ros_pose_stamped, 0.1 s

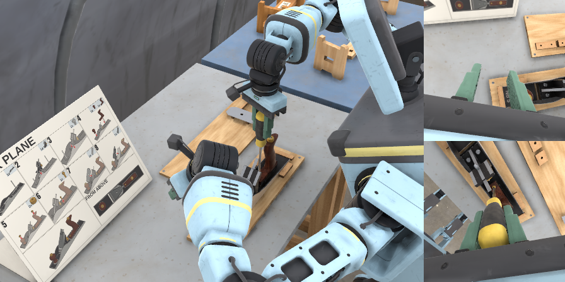R 411 27 200, -1 -1 -100, 93 -36 0, 29. L 469 294 180, 54 -20 -82, -34 -94 1, 41. Base. Camera -51 990 1025, 42 -65 -63, -84 -54 0
right_pose: {position: {x: 0.4113, y: 0.0275, z: 0.1996}, orientation: {x: 0.825, y: 0.566, z: -0.004, w: 0.001}}
right_gripper: {position: 0.0291}
left_pose: {position: {x: 0.4691, y: 0.2936, z: 0.1801}, orientation: {x: 0.939, y: -0.164, z: 0.298, w: 0.055}}
left_gripper: {position: 0.0407}
base: {forward: 0.0000, left: 0.0000, turn_left: 0.000}

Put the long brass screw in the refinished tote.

right_pose: {position: {x: 0.4114, y: 0.0275, z: 0.1986}, orientation: {x: 0.934, y: 0.358, z: -0.009, w: 0.004}}
right_gripper: {position: 0.0000}
left_pose: {position: {x: 0.4692, y: 0.2937, z: 0.1797}, orientation: {x: 0.939, y: -0.164, z: 0.298, w: 0.055}}
base: {forward: -0.0001, left: -0.0002, turn_left: 0.000}
